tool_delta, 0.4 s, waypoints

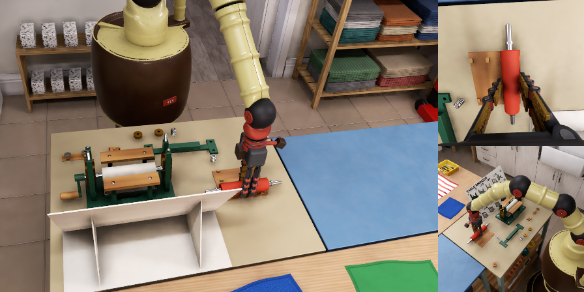R 186 983 905, 0 100 0, 26 0 -97, 39. Base. Camera 1017, 7 68 73, 99 -11 0

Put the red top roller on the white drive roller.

R480495406500500500491 B500500500
